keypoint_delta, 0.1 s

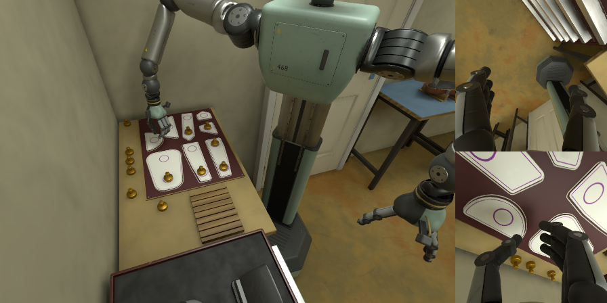R -324 736 938, 1 99 -17, 89 -9 -44, 30, tips 0 -25 145, 23 22 147, 0 23 147, -23 22 146. L 431 560 310, 0 100 1, -86 0 51, 126, tips 0 76 145, 23 -74 147, 0 -74 147, -23 -74 147. Base. Camera 1676, 1 67 74, 100 -2 0

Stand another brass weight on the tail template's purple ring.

R455502460491500497500500494t500500500i500500500m500500500r500500500 L501500500499500500499500500 B500500500
